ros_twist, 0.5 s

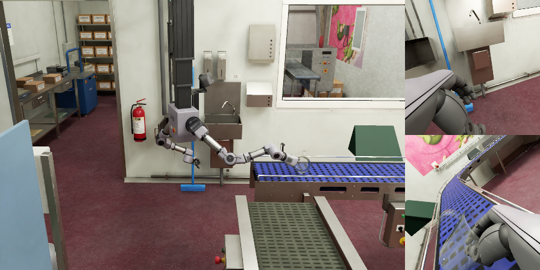R 702 -556 1050, 70 59 -40, 55 -80 -22, 0, tips 15 40 124, 21 54 125, 5 51 123, -11 40 61, -27 38 56. L 280 450 642, 52 8 -85, -33 -90 -29, 46, tips 15 -16 124, 23 -77 125, 5 -77 126, -14 -78 121, -35 -78 109. Base. Camera -772 -2705 2116, 31 89 -33, 95 -33 0

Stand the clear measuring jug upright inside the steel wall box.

right_twist: {linear: {x: -0.051, y: 0.064, z: 0.119}, angular: {x: -0.56, y: 0.17, z: 0.11}}
right_gripper: {position: 0.000}
right_thumb: {thumb_x: 0.000, thumb_y: 0.000, thumb_z: 0.000}
right_index: {index_x: 0.000, index_y: 0.000, index_z: 0.000}
right_middle: {middle_x: 0.000, middle_y: 0.003, middle_z: 0.002}
right_ring: {ring_x: 0.000, ring_y: 0.002, ring_z: -0.006}
right_little: {little_x: 0.000, little_y: 0.002, little_z: -0.004}
left_twist: {linear: {x: 0.000, y: 0.000, z: 0.000}, angular: {x: 0.00, y: 0.00, z: 0.00}}
left_gripper: {position: 0.046}
left_thumb: {thumb_x: 0.000, thumb_y: 0.000, thumb_z: 0.000}
left_index: {index_x: 0.000, index_y: 0.000, index_z: 0.000}
left_middle: {middle_x: 0.000, middle_y: 0.000, middle_z: 0.000}
left_ring: {ring_x: 0.000, ring_y: 0.000, ring_z: 0.000}
left_little: {little_x: 0.000, little_y: 0.000, little_z: 0.000}
cmd_vel: {linear: {x: 0.000, y: 0.000}, angular: {z: 0.000}}
